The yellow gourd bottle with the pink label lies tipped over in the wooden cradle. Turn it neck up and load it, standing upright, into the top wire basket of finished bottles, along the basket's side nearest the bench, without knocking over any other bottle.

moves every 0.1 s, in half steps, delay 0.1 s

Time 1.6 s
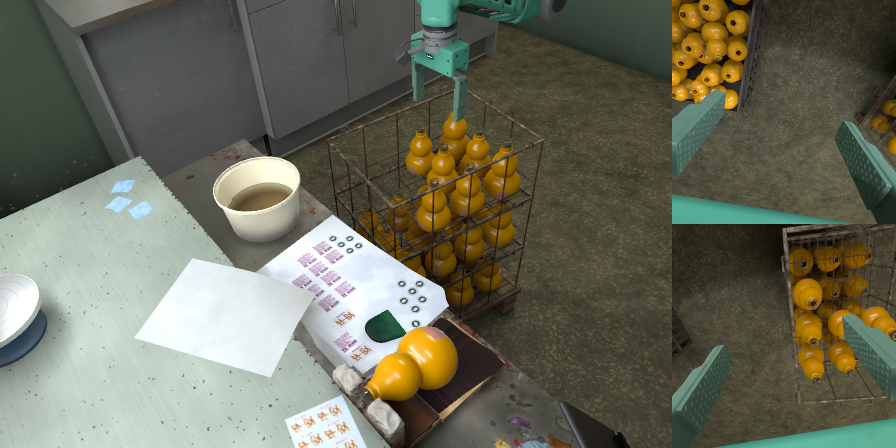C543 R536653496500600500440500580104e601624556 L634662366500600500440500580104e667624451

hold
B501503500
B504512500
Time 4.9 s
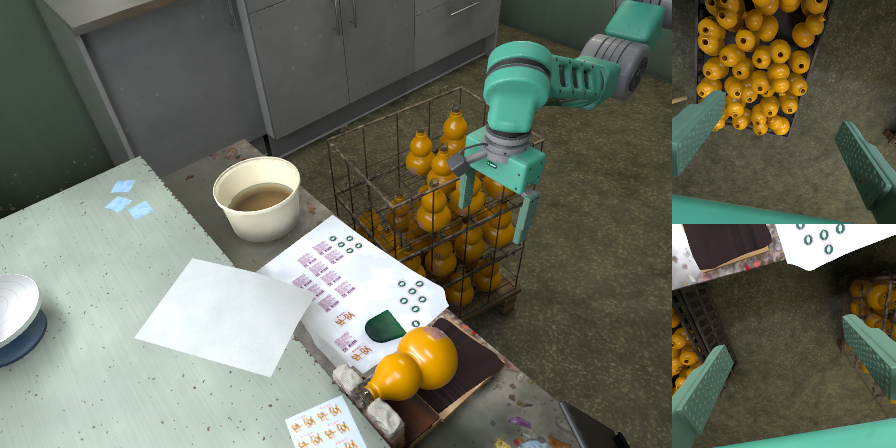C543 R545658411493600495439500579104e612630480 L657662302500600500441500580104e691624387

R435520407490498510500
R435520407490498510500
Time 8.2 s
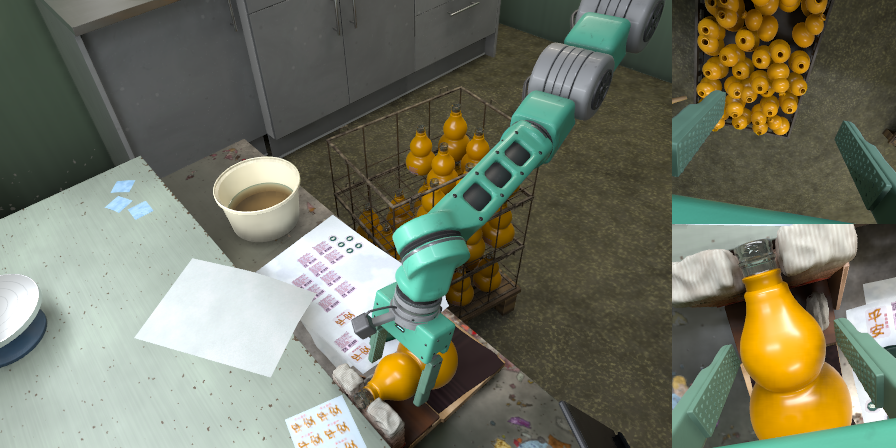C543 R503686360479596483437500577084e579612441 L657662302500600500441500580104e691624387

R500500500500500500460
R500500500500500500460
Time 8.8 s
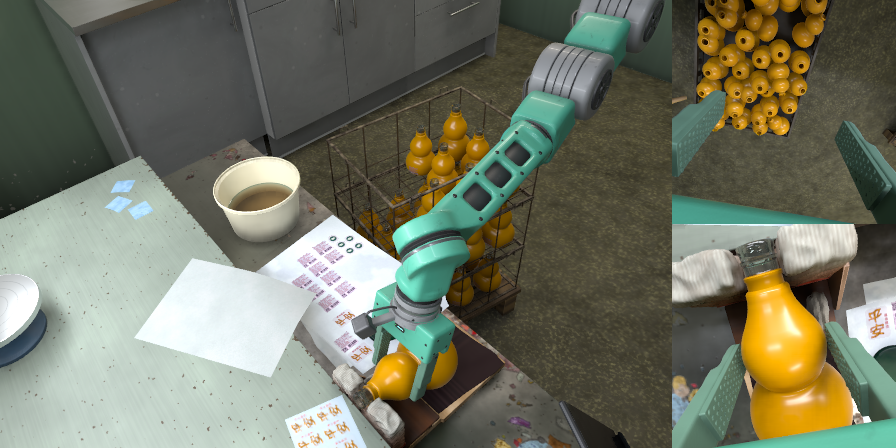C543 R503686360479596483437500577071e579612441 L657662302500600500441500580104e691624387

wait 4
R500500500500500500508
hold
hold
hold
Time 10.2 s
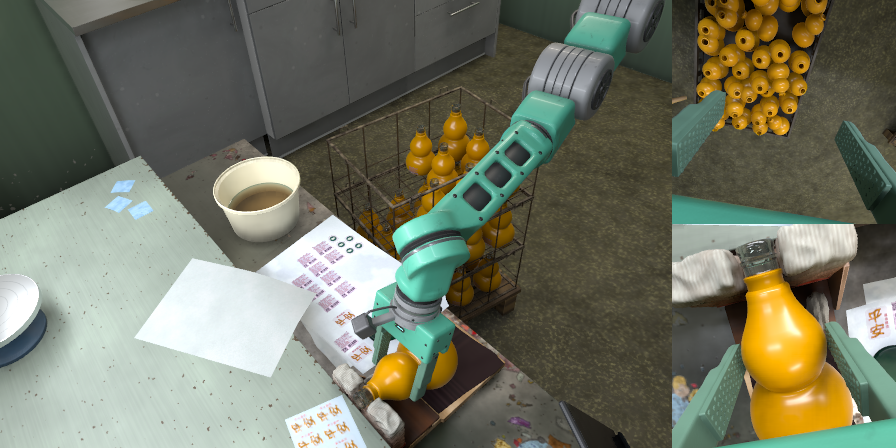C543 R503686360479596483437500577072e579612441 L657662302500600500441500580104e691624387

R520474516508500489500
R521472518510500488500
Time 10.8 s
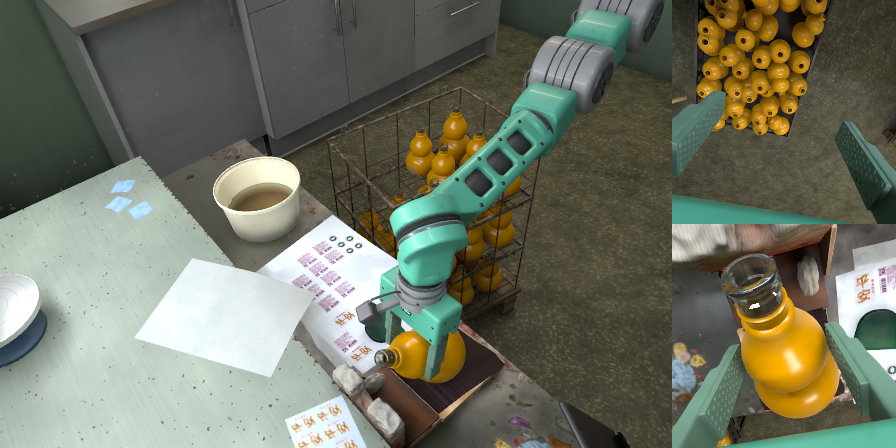C543 R510680366490599493437500577072e579609441 L657662302500600500441500580104e691624387

R520484516508500487500e493476495
R519484518510500490500e495478495 Le500500500
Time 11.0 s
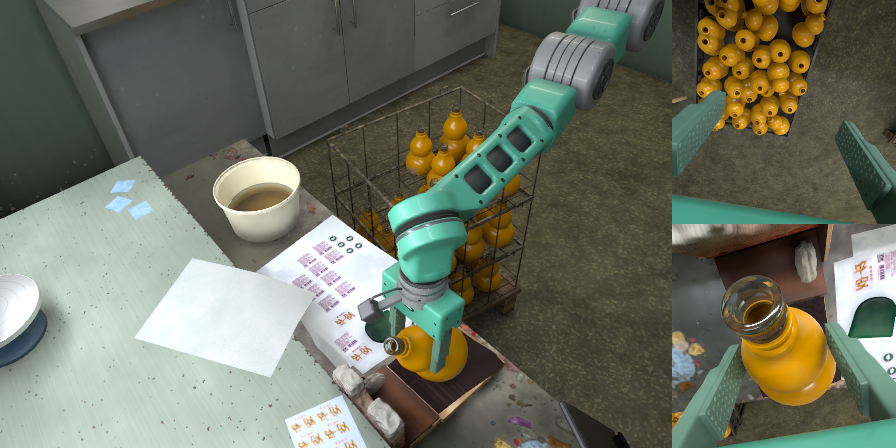C543 R512678367495600495437501577072e578608441 L657662302500600500441500580104e691624387

R520486516510500490500
R520488516508500489500
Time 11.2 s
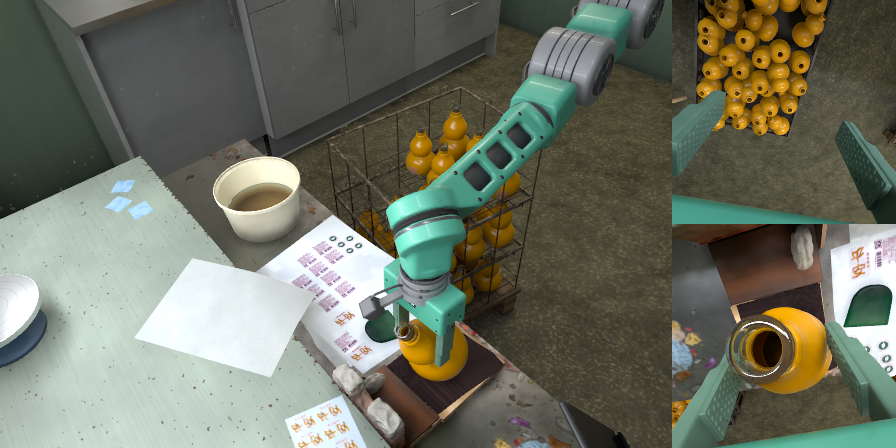C543 R514677369499600499437500577072e578606440 L657662302500600500441500580104e691624387

R520492516508500489500
R519494518508500489500
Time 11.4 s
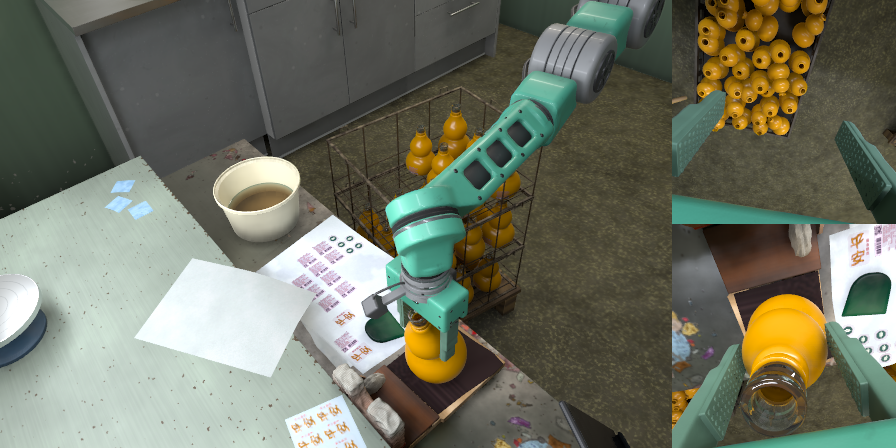C543 R516676371503600502437500577072e577604440 L657662302500600500441500580104e691624387

R520492516508500489500e498498498
R518492515508500491490e496504497
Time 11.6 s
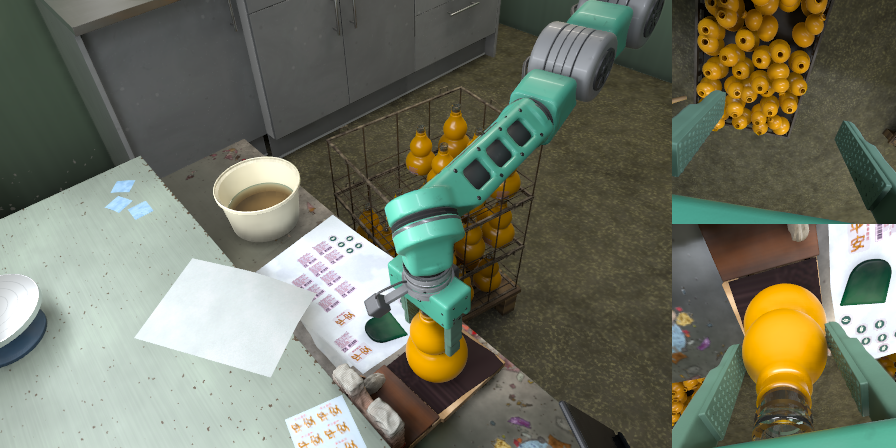C543 R518676373507600505437500577072e577603440 L657662302500600500441500580104e691624387

R520492516508500491500
R522490516508500491500
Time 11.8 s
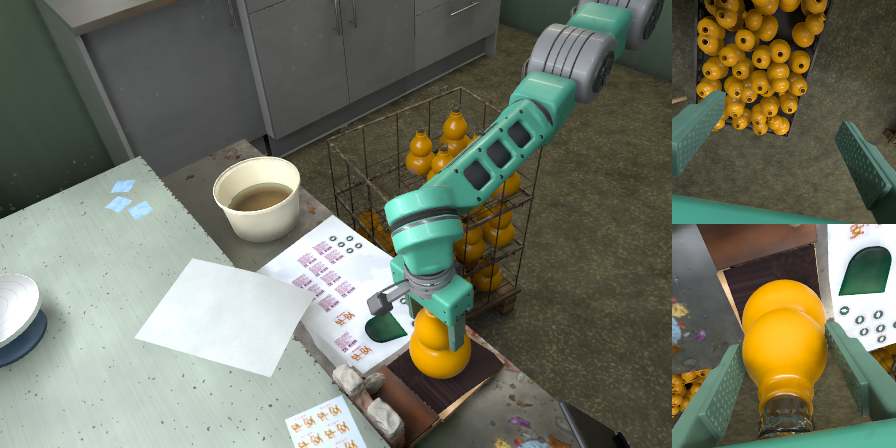C543 R520675375510599508437500577072e577604440 L657662302500600500441500581104e691625387

R521490518
R521486518503500496500
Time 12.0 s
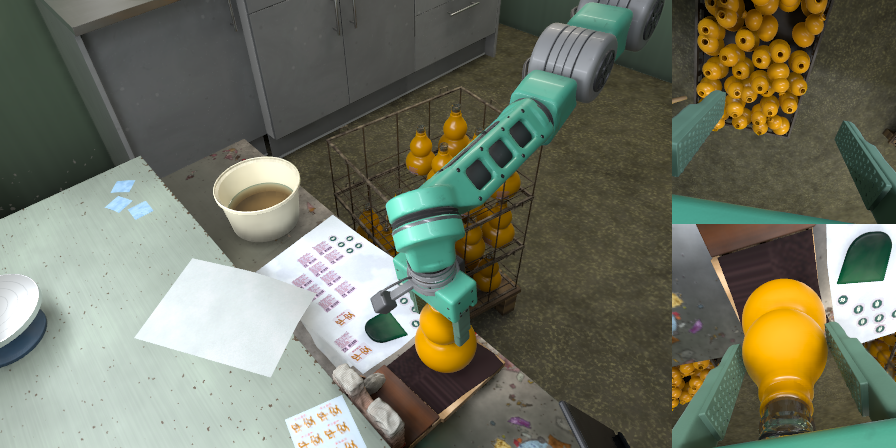C543 R523675376512599510437500577072e577604440 L657662302500600500441500581104e691624387

R521470518
R518454513
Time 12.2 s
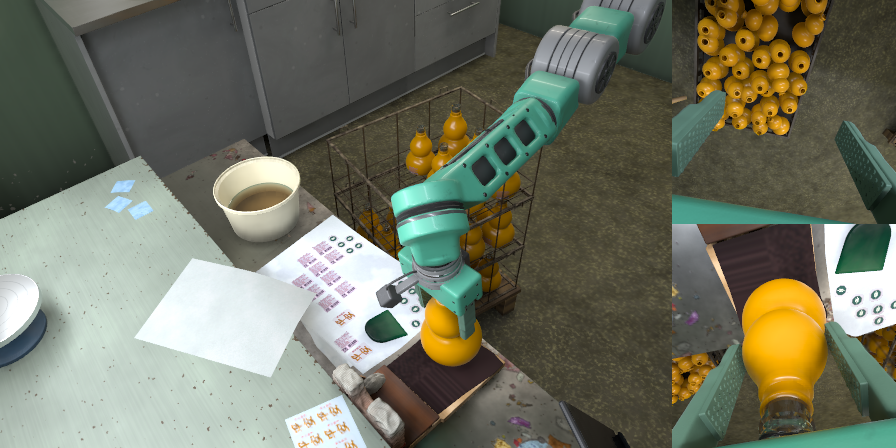C543 R525673378513599511437500577071e579606442 L657662303500600500441500581104e691624387

R511450508
R505460505
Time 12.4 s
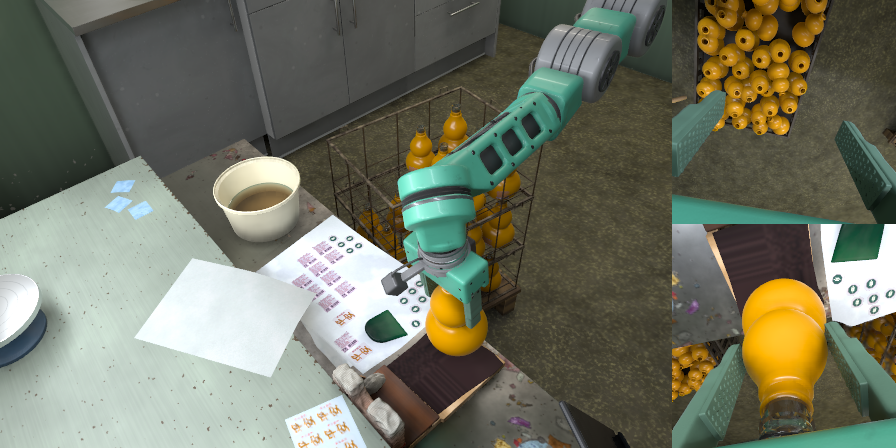C543 R527668380513599511437500577071e581606443 L657662303500600500441500581104e691624387

R504476503
hold
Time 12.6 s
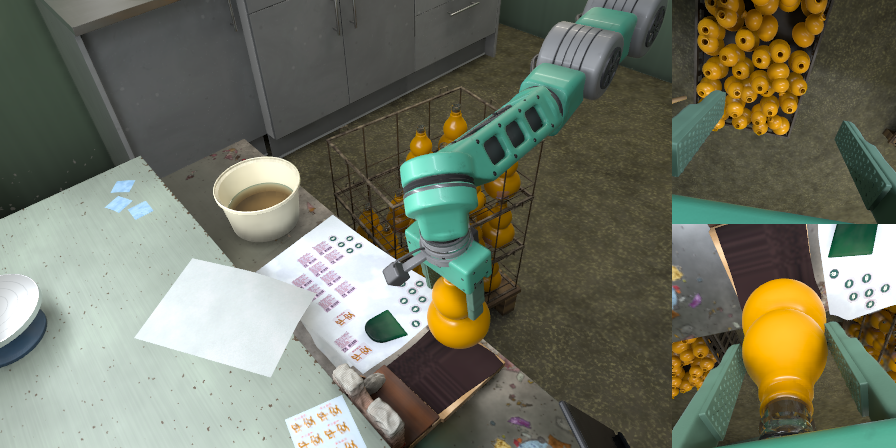C543 R527664380513599511437500577071e582605444 L657662302500600500441500580104e691624387

hold
hold
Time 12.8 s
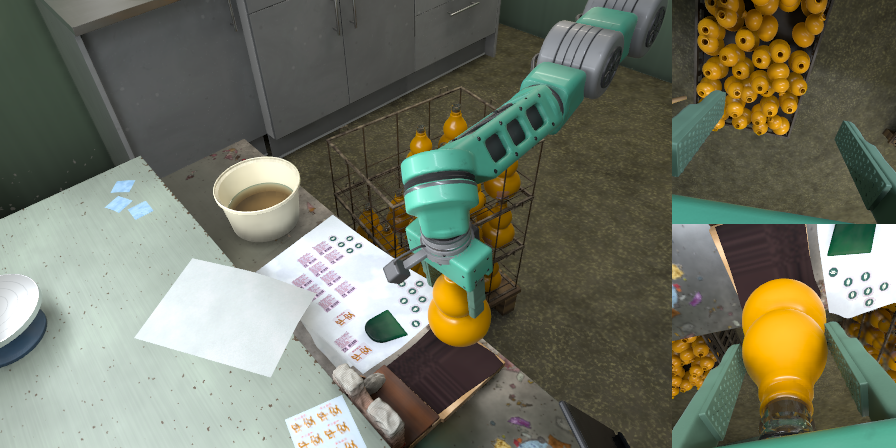C543 R528664380513599511437500577071e582605444 L657662302500600500441500580104e691624387

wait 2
R497498516
R494500535
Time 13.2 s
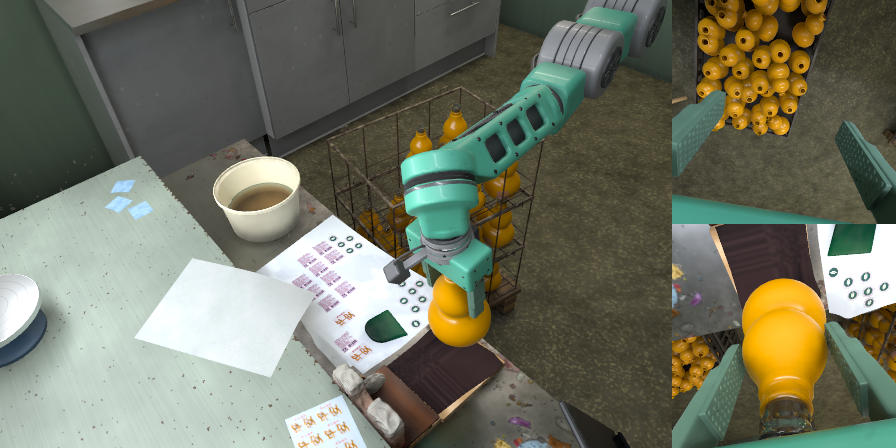C543 R528664380513599511437500577071e582605444 L657662302500600500441500580104e691624387

R489506561500502502500
R486508581500504502500
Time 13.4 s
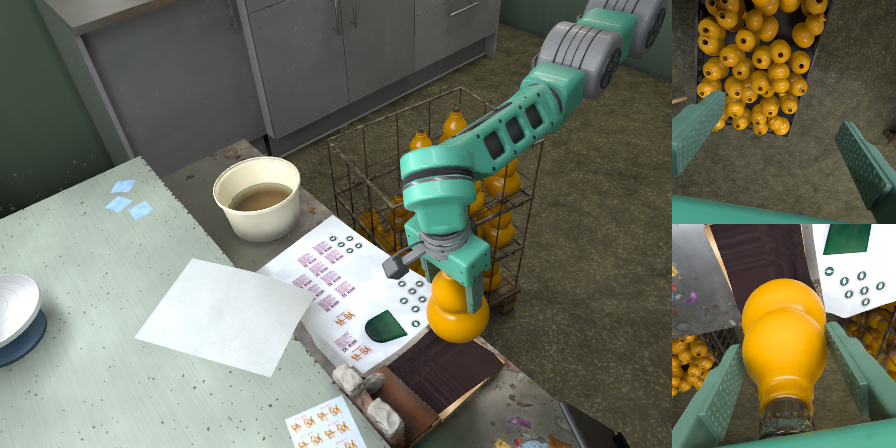C543 R527664384513599511437500577071e583607447 L657662302500600500441500581104e691624387

R485510597500504502500e523530565 Le500502500
R483508605500504502500e525524567 Le500504500
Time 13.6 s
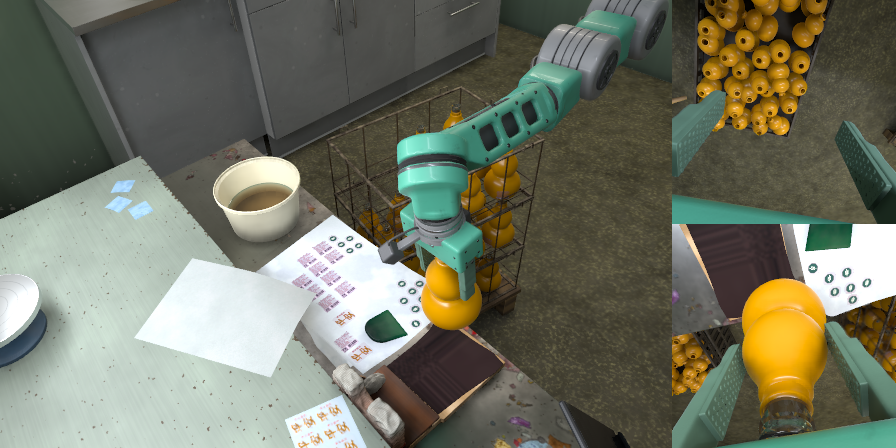C543 R526666392512599510438500578071e585611452 L657662302500600500441500581104e691624387

R483508609500504502500
R480510610500504502500
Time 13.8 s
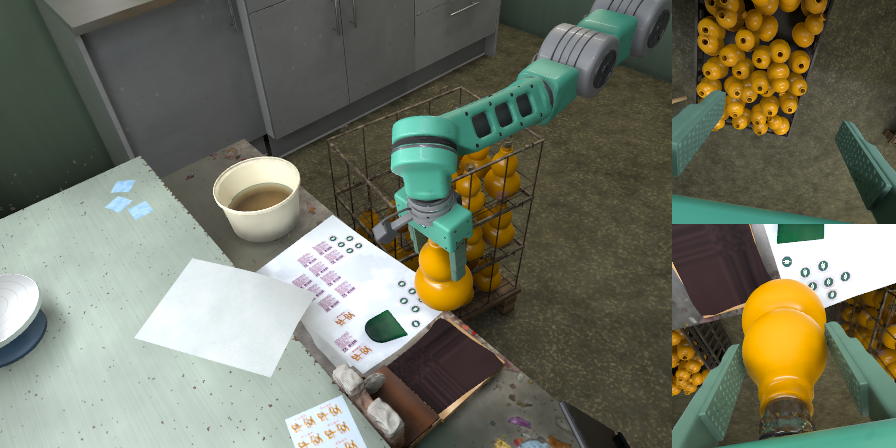C543 R524667403511599509439500579071e587613459 L657662302500600500441500581104e691625387

R480510610500504502500
R480510610500504502500
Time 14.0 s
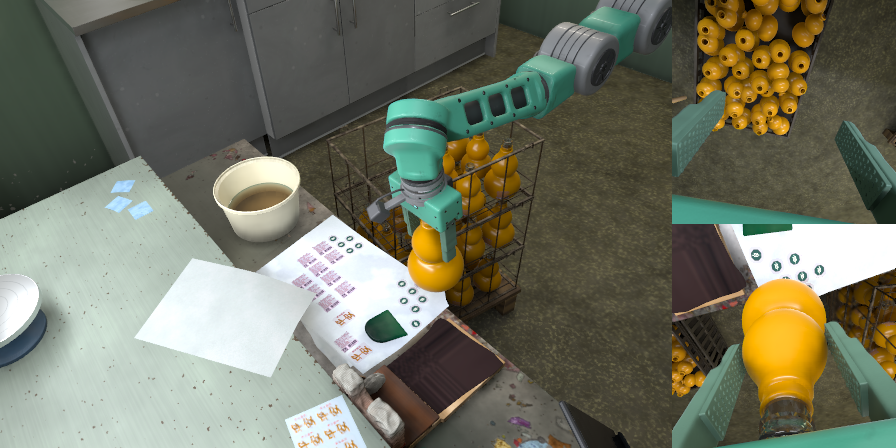C543 R522668414511599508440500580071e590616466 L657662302500600500441500580104e691625387

R483508609499504504500
R482510611499504504500
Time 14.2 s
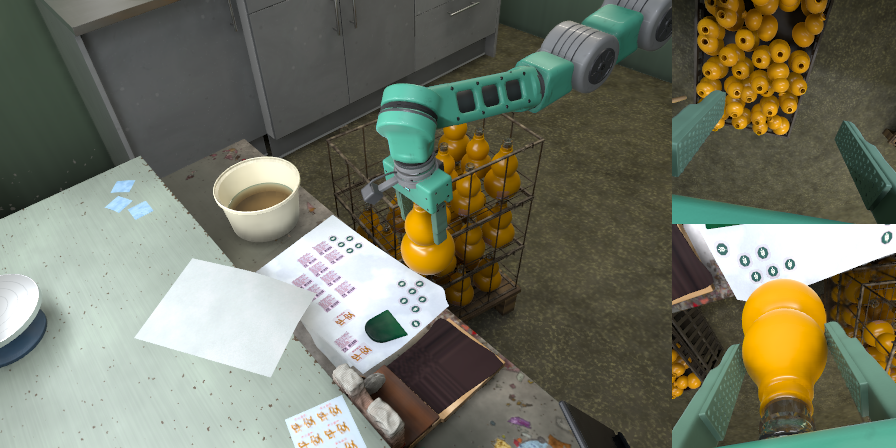C543 R520669426510599508441500581071e593619472 L657662302500600500441500580104e691625387

R483510609500504502500
R481510608500504502500
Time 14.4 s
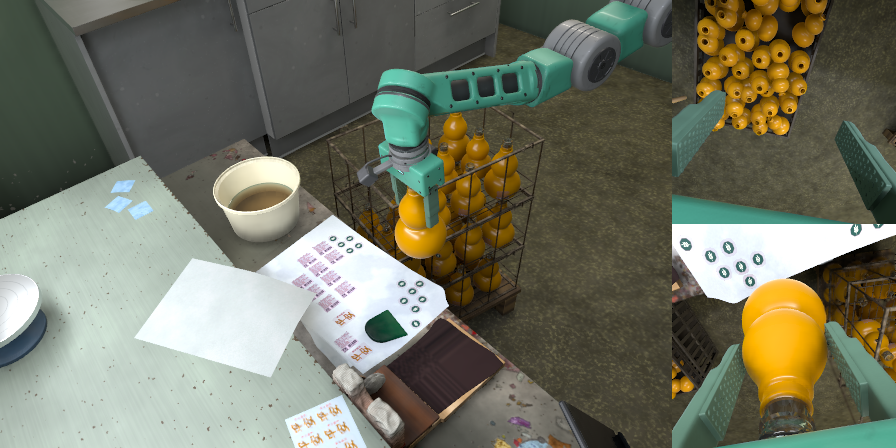C543 R519670437508599507442499582071e596621477 L657662302500600500441500580104e691625387

R481508608498504502500
R482508611498504502500
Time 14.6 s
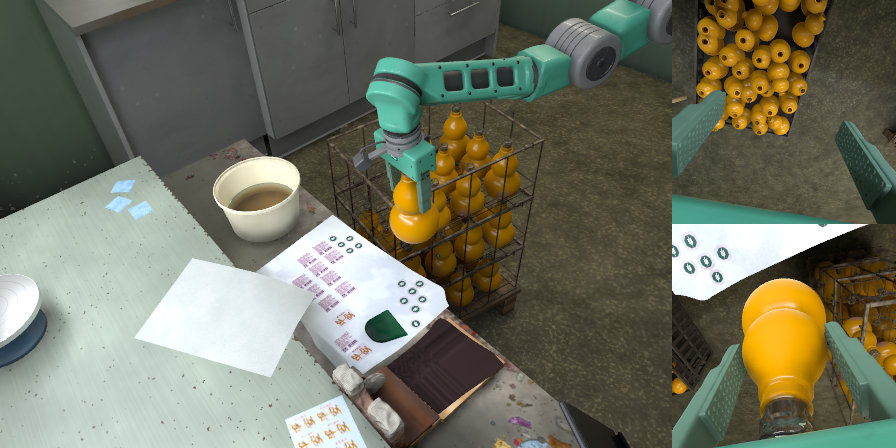C543 R517671449508599506443499583071e598622481 L657662302500600500441500580104e691625387

R483508609499504504500
R481508606499504504500
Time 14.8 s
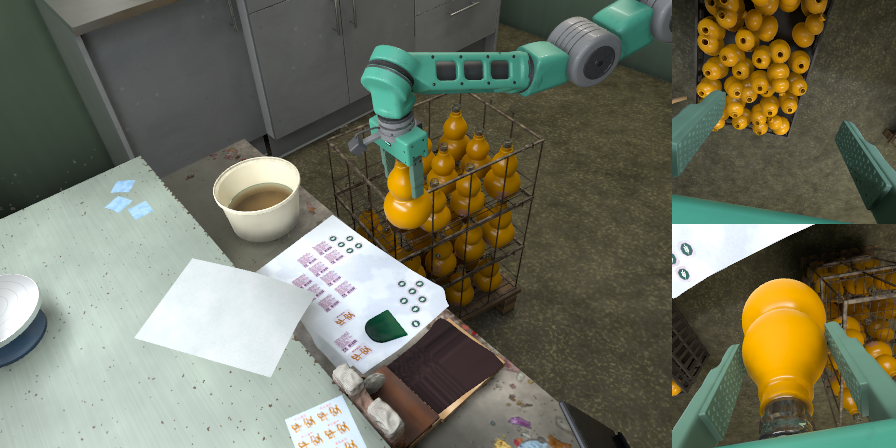C543 R515673461507600505445500583071e600624485 L657662302500600500441500580104e691625387

R481510608500504502500
R482510611500504502500
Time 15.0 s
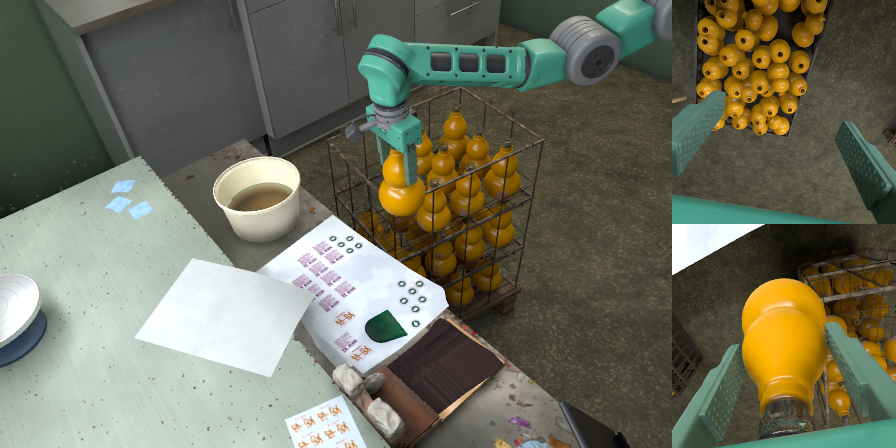C543 R513674472506600504446500584071e601625488 L657662302500600500441500580104e691625387

R483508609499504504500
R483508609499504504500
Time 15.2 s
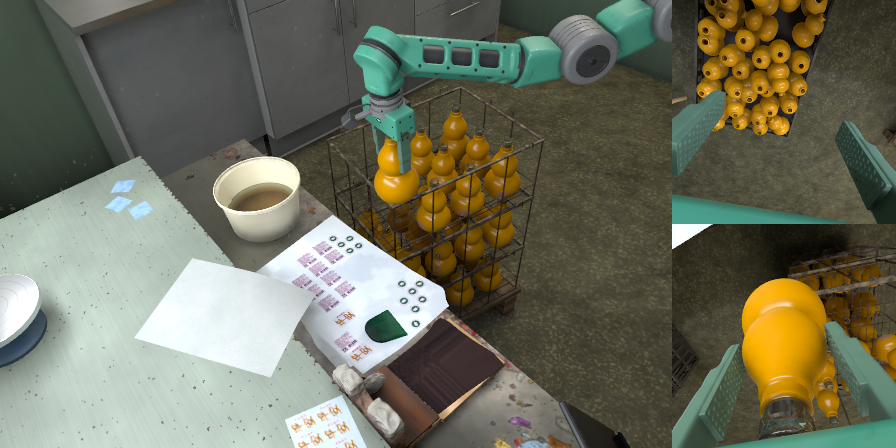C543 R511675483505600503447500585071e601625491 L657662302500600500441500580104e691625387

R481508608500504502500
R481508608500504502500
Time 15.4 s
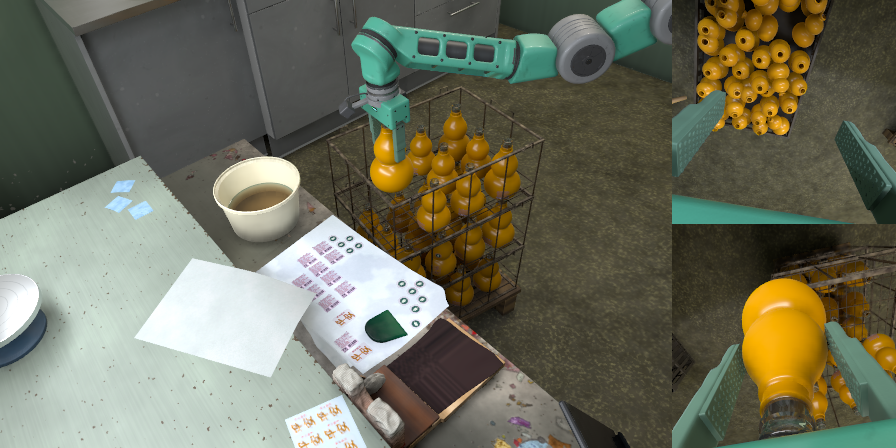C543 R510676495504600503448500586071e601626493 L657662302500600500441500580104e691625387

R481506608499504504500
R483508607499504504500
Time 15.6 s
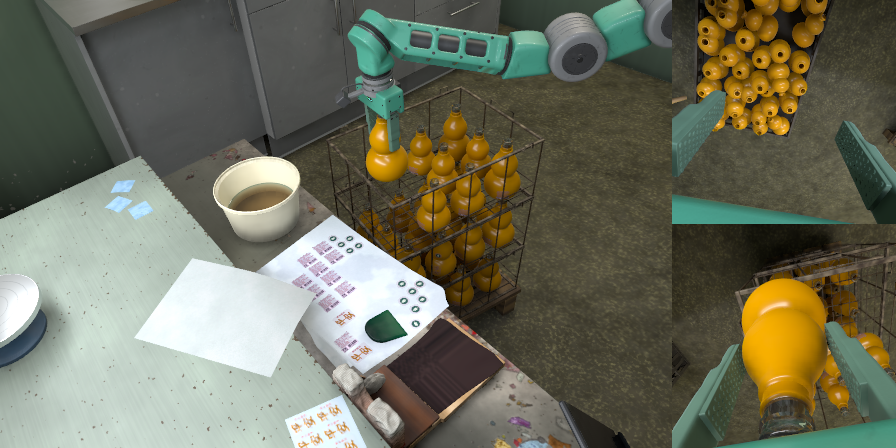C543 R508677506503600502450500586071e599626496 L657662302500600500441500580104e691625387

R484508601499504504500
R485506587500504502500
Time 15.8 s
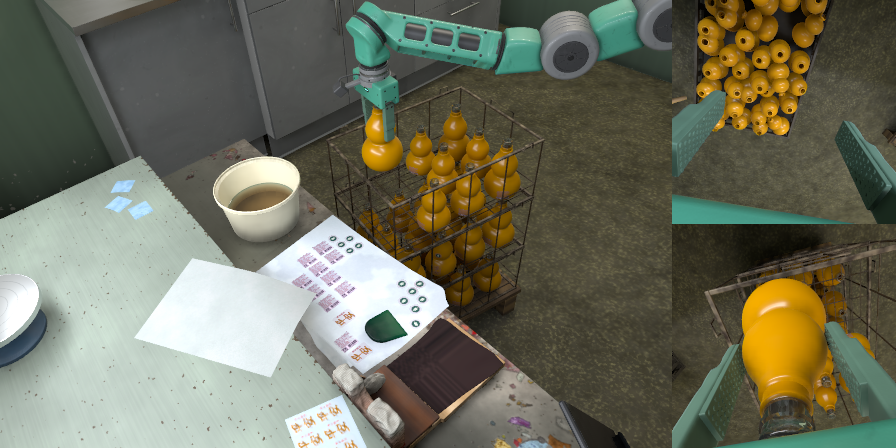C543 R506679517502600501451500587071e597626499 L657662302500600500441500581104e691625387

R489502561
R493500539
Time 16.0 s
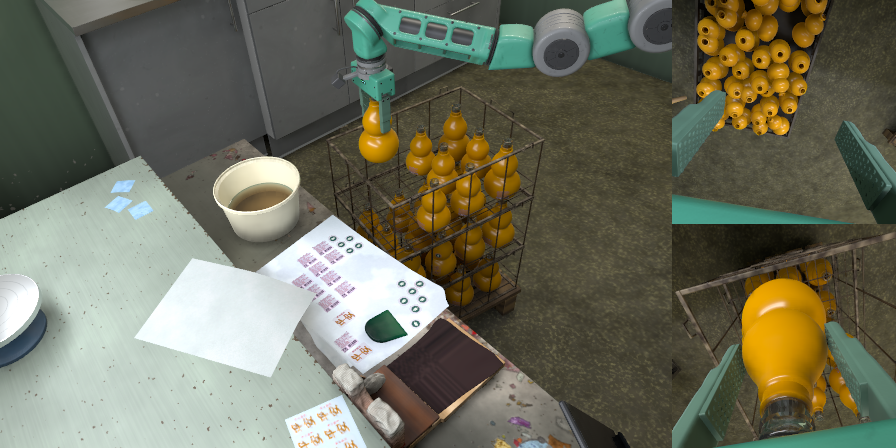C543 R505680527501600501452500588071e594626502 L657662302500600500441500581104e691625387

R497500518
hold
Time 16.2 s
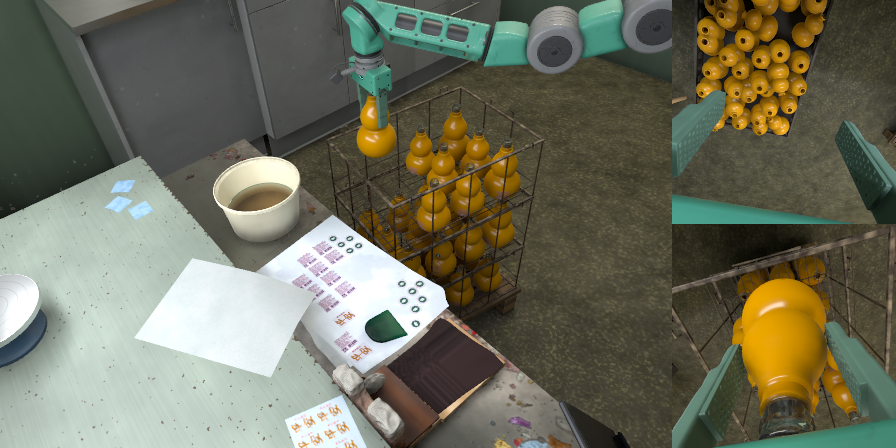C543 R504680532501600501452500588071e593626503 L657662302500600500441500580104e691625387

hold
hold
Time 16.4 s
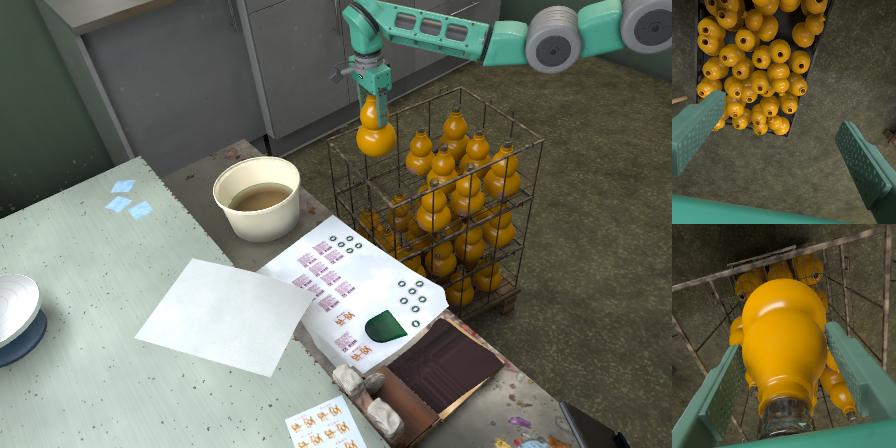C543 R504680532501600501452500588071e593626503 L657662302500600500441500580104e691625387

R498514500500500502500
R500534500
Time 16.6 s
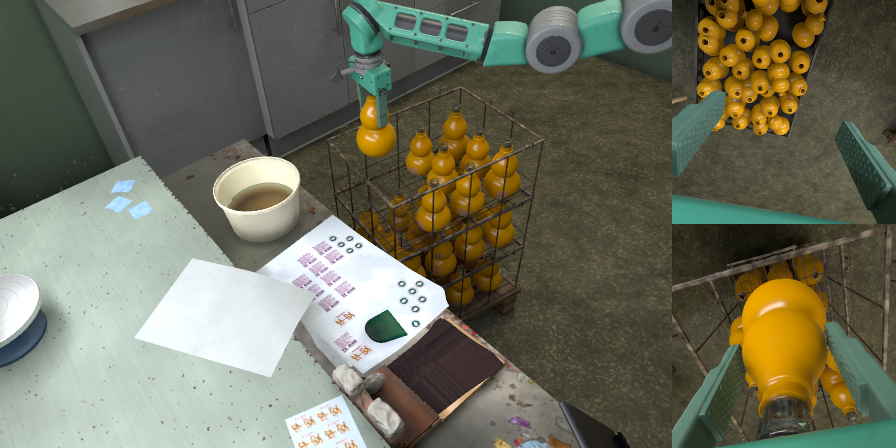C543 R504680532501600501452499588071e593626503 L657662302500600500441500581104e691625387

R502562500
R500582500500502500500
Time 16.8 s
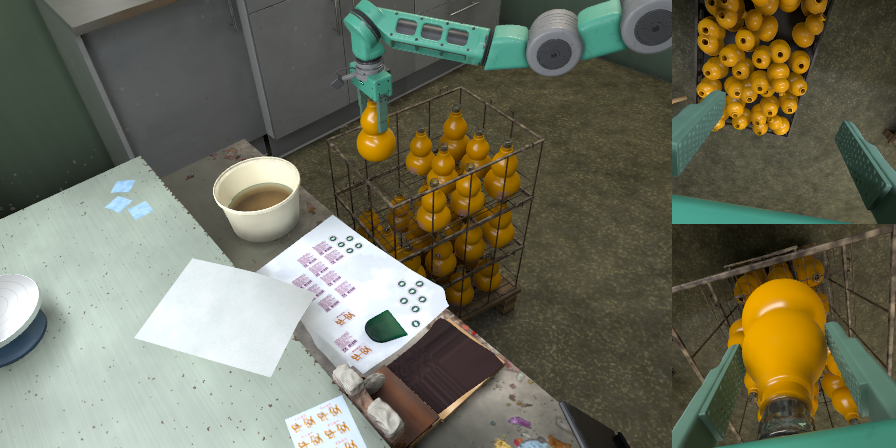C543 R504685532500600501452499588071e593627503 L657662302500600500441500581104e691625387

R498600500
R498610500
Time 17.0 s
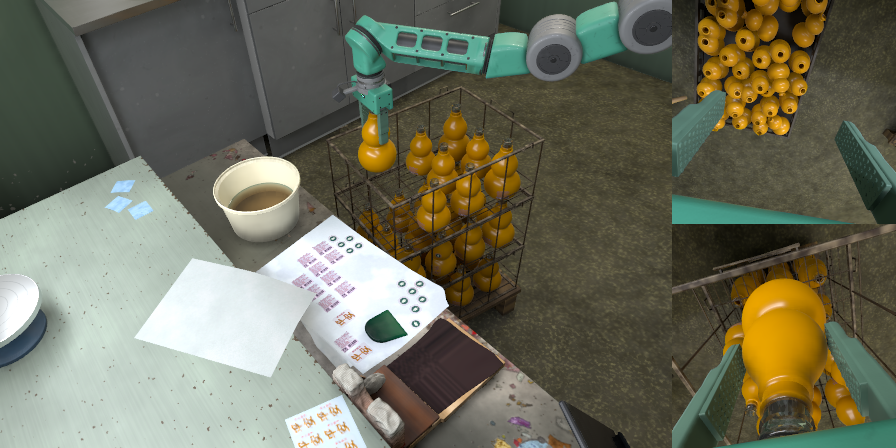C543 R504695532501600501453500588071e593630503 L657662302500600500441500581104e691625387

R498610500
R498612500
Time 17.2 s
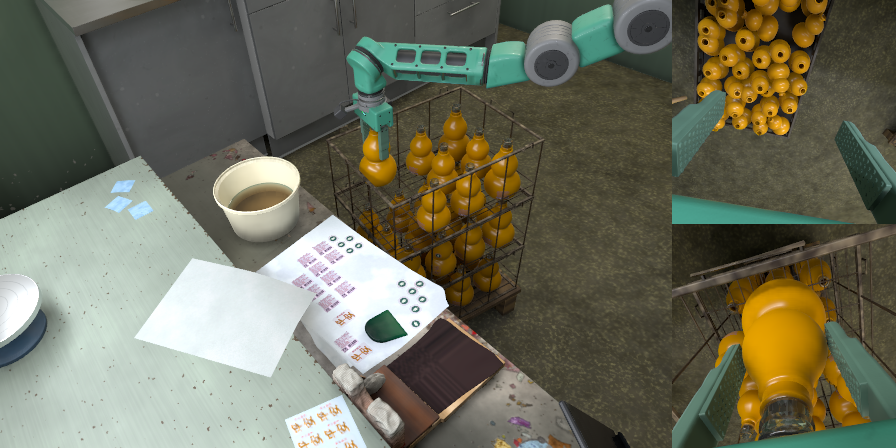C543 R504707532501600501453500588071e593633503 L657662302500600500441500581104e691625387

R498604500
R498594500
